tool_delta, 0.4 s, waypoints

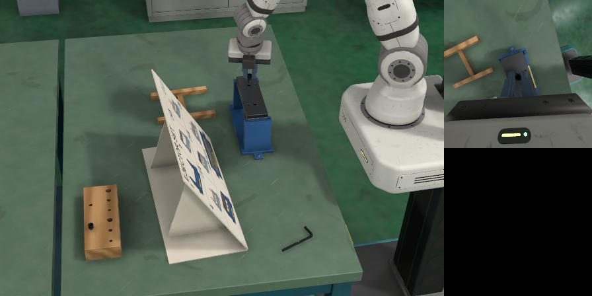R 89 1189 1675, 4 95 31, 100 -1 -10, 12. Base. Camera 2195, 1 66 75, 100 -1 0

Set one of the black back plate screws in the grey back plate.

R499499505500500500488 B500500500
